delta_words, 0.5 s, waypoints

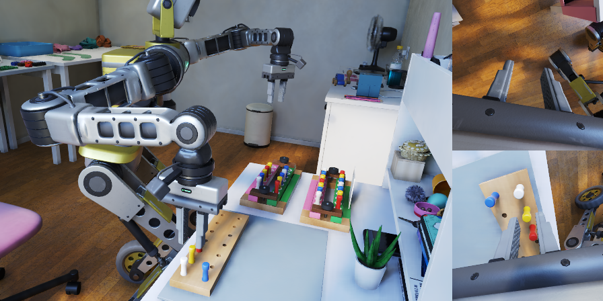R -41 378 553, 0 100 1, -93 0 36, 23. L 190 266 1260, 0 100 0, -81 0 -58, 39. Base. Camera 448, 2 35 94, 100 -5 0

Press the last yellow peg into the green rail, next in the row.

R right 1 down 20 tipaway 0 B500500500
